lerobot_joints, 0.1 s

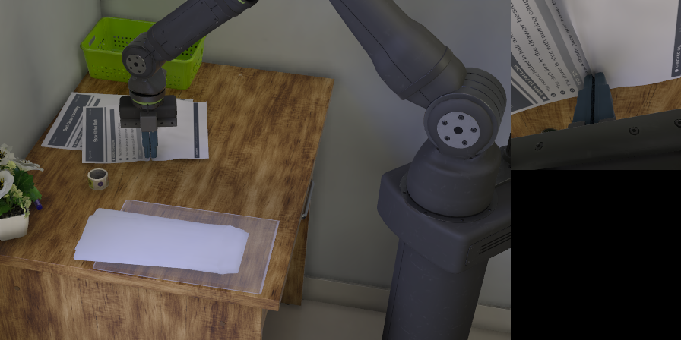R joints 55 56 77 0 47 63, 360 -496 764, 0 -1 -100, -88 47 0, 2. Camera 996 793 1778, -46 -66 -60, -83 55 3
{"j1.pos": 55.5, "j2.pos": 55.7, "j3.pos": 77.5, "j4.pos": -0.4, "j5.pos": 46.7, "j6.pos": 62.6, "grip.pos": 1}

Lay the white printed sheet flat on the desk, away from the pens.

{"j1.pos": 55.5, "j2.pos": 55.3, "j3.pos": 77.4, "j4.pos": -0.2, "j5.pos": 47.4, "j6.pos": 62.4, "grip.pos": 1}
